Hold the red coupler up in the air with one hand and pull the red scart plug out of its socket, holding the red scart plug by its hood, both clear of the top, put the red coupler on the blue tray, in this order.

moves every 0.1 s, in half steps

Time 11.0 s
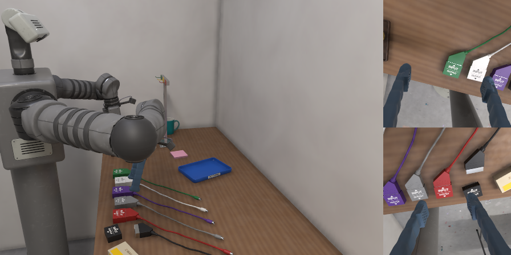C519 R452631473475597493525500403070e470558395 L422626558513599505534500406124e383584629

L514534371500504494460e614508415
L510536369500506494460e612496407
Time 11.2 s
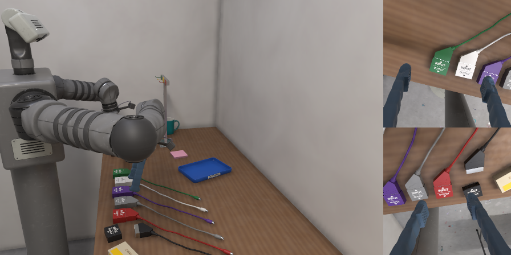C519 R452631473475597493525500403070e470558395 L423629547515599505533500406124e393585622

L508536370500506494500e606498397
L506536368499506496460e596510388
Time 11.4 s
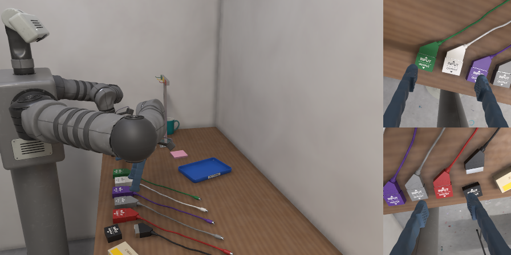C519 R452631473475597493525500403070e470558395 L424633535517598506532500405089e403584613

L508536368499504496480e587504382
L510536369499504496500e580498378
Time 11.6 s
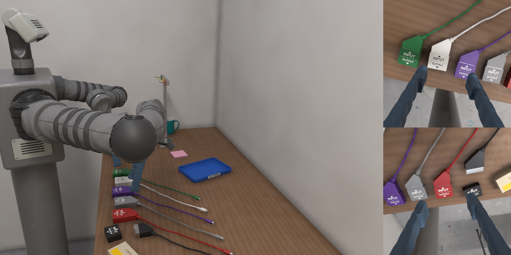C519 R452631473475597493525500403070e470558395 L425636524518598506531500405069e412584603

L516534372500504494500e568502377
L519534375499506496500e552518377
